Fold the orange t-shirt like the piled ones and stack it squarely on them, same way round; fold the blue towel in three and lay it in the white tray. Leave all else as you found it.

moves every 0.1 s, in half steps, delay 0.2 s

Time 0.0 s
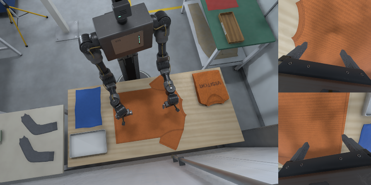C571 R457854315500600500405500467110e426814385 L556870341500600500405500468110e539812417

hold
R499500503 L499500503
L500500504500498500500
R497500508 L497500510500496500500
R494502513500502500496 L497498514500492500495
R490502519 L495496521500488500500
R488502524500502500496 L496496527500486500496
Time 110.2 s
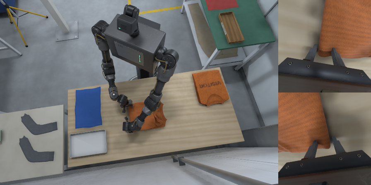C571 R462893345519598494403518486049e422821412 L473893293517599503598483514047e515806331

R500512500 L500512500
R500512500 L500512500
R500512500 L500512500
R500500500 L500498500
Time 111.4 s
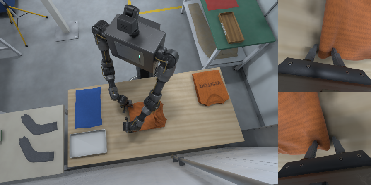C571 R462895345519598493403518485049e422821411 L473895293517599503598483514047e514806331

L500504500
hold
R503504501
L500504500
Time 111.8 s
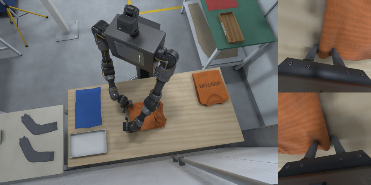C571 R462895345519598493403518485050e422821411 L473896293517599503597483514047e514805331

R503504501500500500494 L500504500500500500497
L503504501
R505502502502500499489 L504502500500500500492
R507502502 L506502500
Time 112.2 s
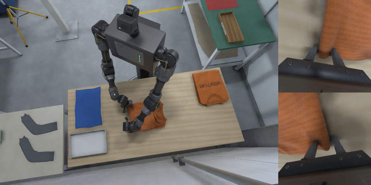C571 R462895345518598493403517485050e422821411 L473896293517598502597483514047e514805331

R506500500500500500496 L507502502500500500495
R506502500 L507502502
R505502502500500500495 L507502502500500500496
R505502502 L507504502
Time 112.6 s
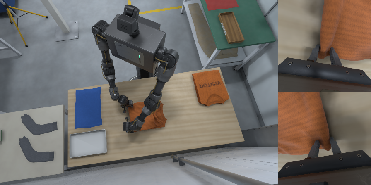C571 R464896345518598494403517485035e423821411 L474896293517598502597482514035e515806331

R504502500500500500495 L507504502501500502495
R506502500 L507504502
R504502500500500500496 L507504502500502500495
R506502500 L507504502
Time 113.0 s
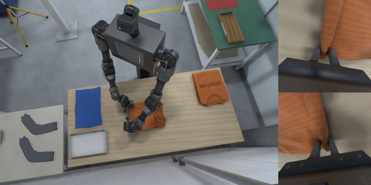C571 R465895346519598493403518485026e423821411 L475895293517599502597483514027e516807331

R504504500501500502494 L507504502500500500494
R507502502 L507502502
R507502502500500500494 L509504501500500500493
hold
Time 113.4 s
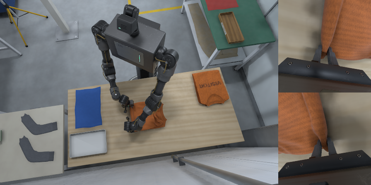C571 R465895346518598494403517485019e424821411 L476895293517598502598483514020e518807332

R504504500500500500494 L505504502500500500495
R503504501
R501504502500500500494 L503504501502500499495
hold
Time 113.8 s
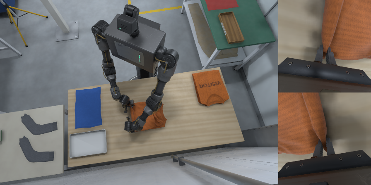C571 R466895346518598493403517485013e424821411 L476895293517598502597483514012e518808332

R498504501500500500495 L503506501500500500495
R498504501503500501495 L503506501500500500495
L503504501
hold
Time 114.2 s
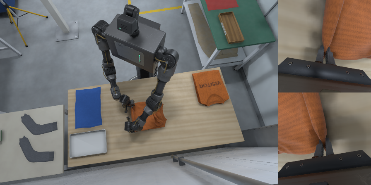C571 R467895346519598493403518485008e424821411 L476895293517598502597482514008e518808332

hold
hold
hold
hold
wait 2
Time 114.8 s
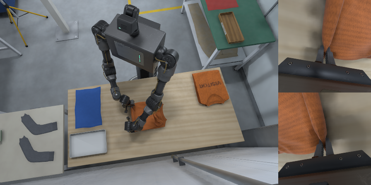C571 R467895346519598494403518485008e425821411 L476895293517598502597482514008e518808332

R498500501 L503500501
R498488501e496482501 L503488501e503484501
R498472501e496466501 L502472499e502466499
R498462501e496456500 L500462500e499454498
R500468500e498464501 L500466500e500464500
R500482500e498480501 Le500480500
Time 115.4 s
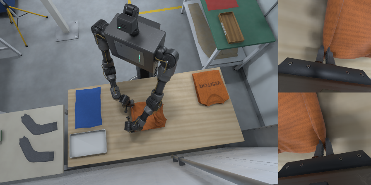C571 R467891346518598494403517485008e424816411 L477891293517598502597482514008e518803332

hold
L500500500
R500500500
hold
